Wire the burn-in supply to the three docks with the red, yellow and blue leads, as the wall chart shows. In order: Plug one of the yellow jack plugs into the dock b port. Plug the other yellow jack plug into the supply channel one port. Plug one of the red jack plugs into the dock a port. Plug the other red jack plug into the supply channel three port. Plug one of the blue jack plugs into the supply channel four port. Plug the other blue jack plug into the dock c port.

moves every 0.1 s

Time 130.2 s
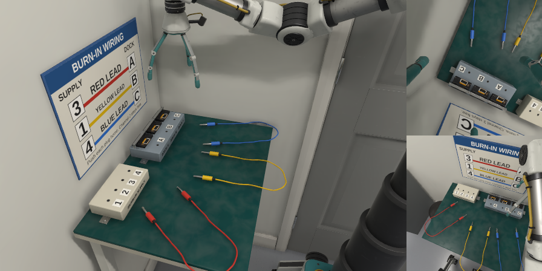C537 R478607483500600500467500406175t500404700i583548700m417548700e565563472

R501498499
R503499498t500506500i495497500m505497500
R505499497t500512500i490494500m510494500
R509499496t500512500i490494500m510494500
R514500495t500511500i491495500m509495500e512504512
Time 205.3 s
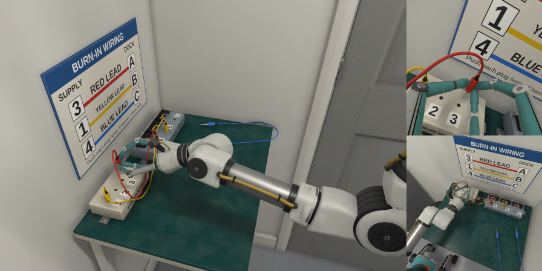C537 R441638409411536527531505595008t500484699i505505697m493505698e580609338

R501499499
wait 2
R501501499
R502503498
R502507498501500500500
R503509497
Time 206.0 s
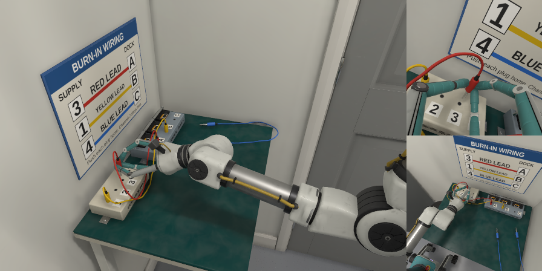C537 R441640409411536527531505595008t500484699i505505697m493505698e581609338

R502509498
R502508498501500500500
R501506499
R501505499
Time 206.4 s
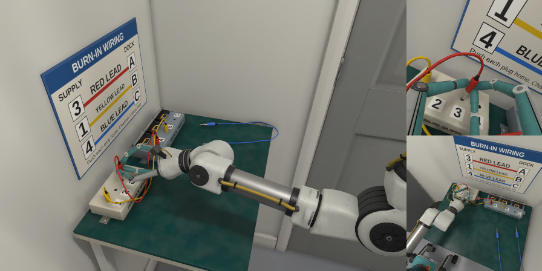C537 R441643409411536527531504595008t500484699i505505697m493505698e582609338

R500504499
R500505499
R500505499
R501505499
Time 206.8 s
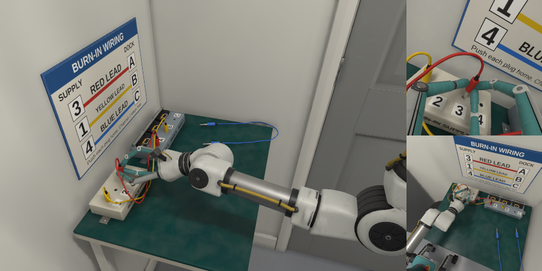C537 R441646409411536527531504595008t500484699i505505697m493505698e581609338

hold
hold
hold
R500498499498500493500t500523491i497485496m503486496
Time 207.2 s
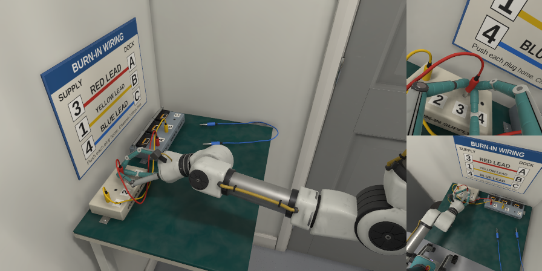C537 R441646409411536528531504595008t500484699i505505697m493505698e582609338

R498497499496500485500t500520493i499487497m501488497e482495501
R497496499494500479500t500518494i500489498m500490498e478495512
R497496500493500477500t500516495i501490499m499491499e479496524
R498497501493501477500t500513496i502493499m498493499e474494526
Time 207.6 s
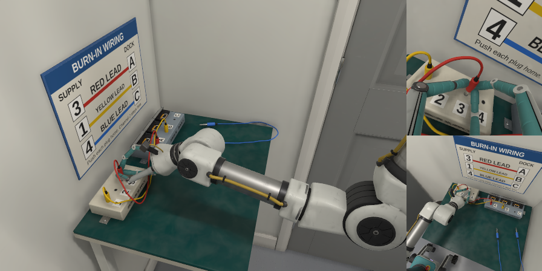C537 R441647409420554525531503595009t500484699i506505698m493506698e575608341

R498497501493501478500t500510497i503495500m497495500
R498498500495500485500m497496500
Rt500509498i495496498m505499498
R500500500499500497500i493495497m506498497
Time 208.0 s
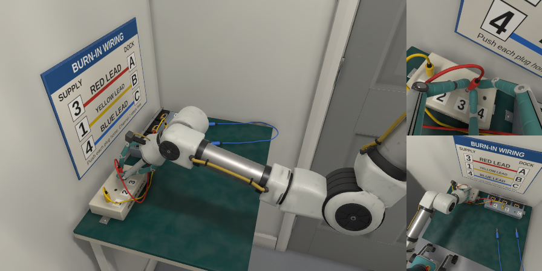C537 R441647409432570521532503595011t500485699i509506698m491504698e568605346

Rt500510498i492494497m507497498
hold
hold
R501503500t500517494i484488492m515491493
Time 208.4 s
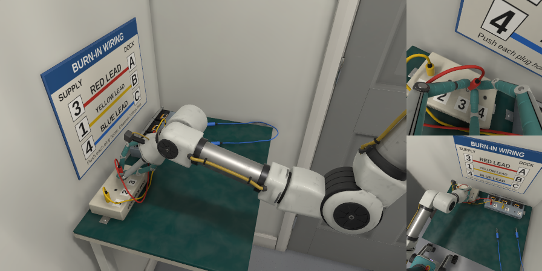C537 R441647408433571521532503595010t500486699i507507698m492505698e567605346

R501507500t500527489i473481485m526484486
R501512500t500531487i469478482m531481482
R501516500
R501520500
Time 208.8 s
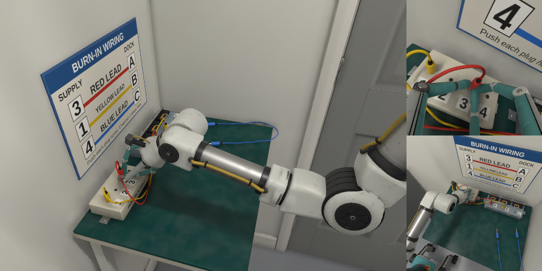C537 R441649408432570521532503595005t500487698i501507696m494504697e567605346

R500519501i475479484
R500521501
R499518501m527485486
R497511502t500522492i483483490m519493492
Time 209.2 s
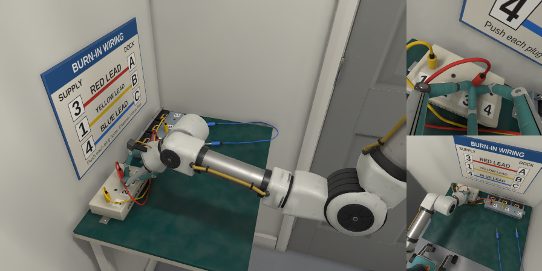C537 R442653408433571521532502595000t500491697i498506695m499496693e568605346

Rt500517494i489487493m513497495
Rt500511497i496490497m507500499
Rt500506499i502494500m500504502
Rt500504500i504495501m498505503
Rt500506499i502494500m499504502
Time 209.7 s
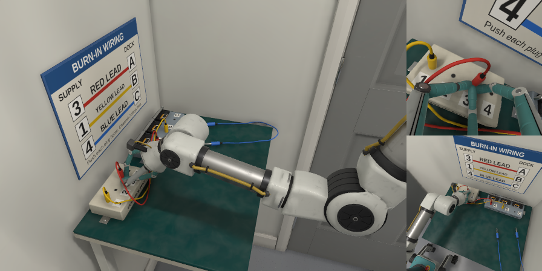C537 R442653408433571521533502595000t500490697i500507697m499497694e568605346

R497508503t500504499i502495499m498505502
R497503503t500499501i507498501m493507504
R497495503t500494502i513501503m488511505
R497486502t500492502i513502503m486511505
